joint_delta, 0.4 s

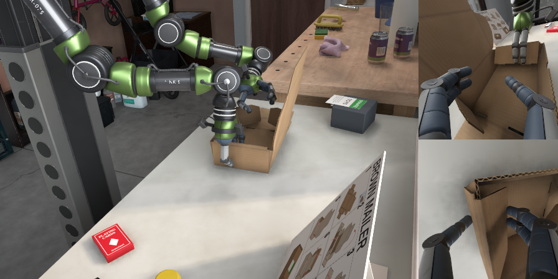R joints -23 18 69 -16 -93 -67, 533 -5 40, 0 39 -92, 0 92 39, 58, tips 0 -36 145, 12 39 147, -12 39 147. L joints 24 14 59 56 -110 -40, 552 191 113, 53 -82 -21, -82 -43 -39, 59, tips 0 39 146, 12 -37 147, -12 -37 147. Torso joints 734. Base. Camera 884 -858 607, -39 78 -49, 91 40 -8

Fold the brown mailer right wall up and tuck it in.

R537466548497499462485t500505499i500495499m500494499 L495502498488476518499t500500500i500500500m500500500 B500500500
